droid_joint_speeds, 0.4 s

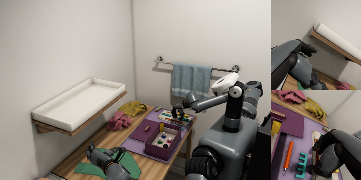R joints 15 100 -31 134 48 -56 75, 511 -338 95, 0 -1 -100, 97 -23 0, 40, tips 16 19 123, 26 76 125, 6 75 124, -13 40 67. L joints -28 48 46 124 -83 43 -133, 457 359 311, 57 -77 -28, -81 -57 -10, 96, tips 17 13 122, 29 -106 123, 6 -107 125, -18 -107 121. Torso joints 557. Base. Camera -204 837 974, 62 -65 -43, -74 -67 -4

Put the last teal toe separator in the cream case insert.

[0.24, -0.39, -0.21, -0.02, -0.25, -0.75, 0.61, 0.58, 0.000, 0.000, 0.000, 0.000, 0.000, 0.000, 0.000, 0.000, 0.000, 0.000, 0.000, 0.000, 0.00, 0.00, 0.00, 0.00, 0.00, 0.00, 0.00, 0.00, 0.000, 0.000, 0.000, 0.000, 0.000, 0.000, 0.000, 0.000, 0.000, 0.000, 0.000, 0.000, 0.000, 0.000, 0.000, 0.000]
